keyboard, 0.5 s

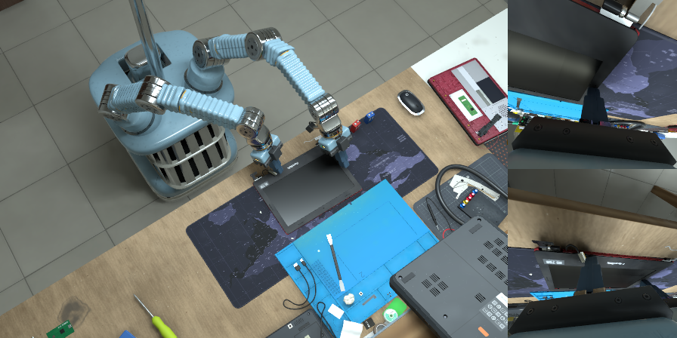R 86 1503 675, 39 88 -26, 56 0 83, 0. L 300 1504 697, 38 82 -43, 75 0 67, 0. Camera 2291, 1 91 41, 100 -1 0

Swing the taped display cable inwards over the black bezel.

R> a2 s11 e11
